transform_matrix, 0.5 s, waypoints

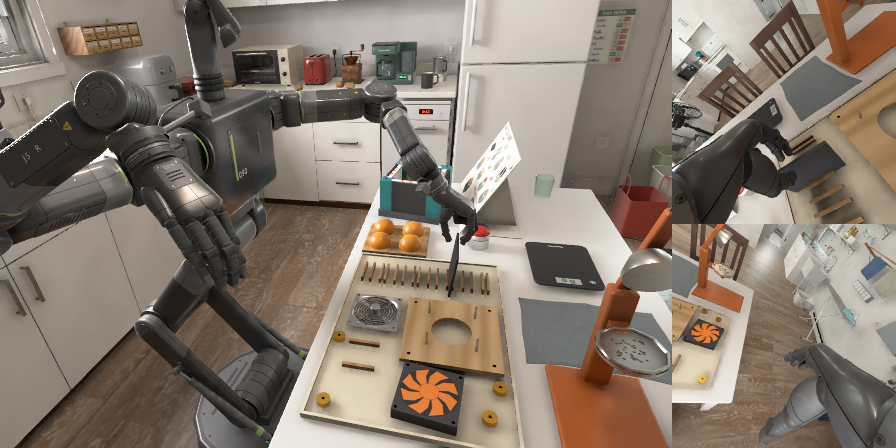R 275 -457 1159, 0 0 -100, 94 -35 0, 96, tips 15 -12 123, 21 106 124, 4 106 125, -13 107 122, -28 104 102. L 568 122 899, 0 0 -100, -100 -8 0, 20, tips 15 -29 125, 24 -64 125, 6 -64 126, -10 -40 66, -21 -39 60. Base. Camera 600 -840 1452, -31 83 -47, 95 32 -6
right matrix: 0.345 0.939 0.000 0.275 0.939 -0.345 -0.002 -0.457 -0.002 0.001 -1.000 1.159; gripper: 0.096; thumb: 0.015 -0.012 0.123; index: 0.021 0.106 0.124; middle: 0.004 0.106 0.125; ring: -0.013 0.107 0.122; little: -0.028 0.104 0.102
left matrix: 0.079 -0.997 -0.001 0.568 -0.997 -0.079 0.003 0.122 -0.003 0.001 -1.000 0.899; gripper: 0.020; thumb: 0.015 -0.029 0.125; index: 0.024 -0.064 0.125; middle: 0.006 -0.064 0.126; ring: -0.010 -0.040 0.066; little: -0.021 -0.039 0.060
base: 0.000 0.000 0.000

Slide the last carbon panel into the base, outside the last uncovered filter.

right matrix: 0.345 0.939 0.000 0.276 0.939 -0.345 -0.002 -0.457 -0.002 0.000 -1.000 1.159
left matrix: 0.083 -0.997 0.000 0.573 -0.997 -0.083 0.002 0.123 -0.002 0.000 -1.000 0.878; thumb: 0.015 -0.029 0.124; index: 0.024 -0.064 0.126; ring: -0.010 -0.041 0.065
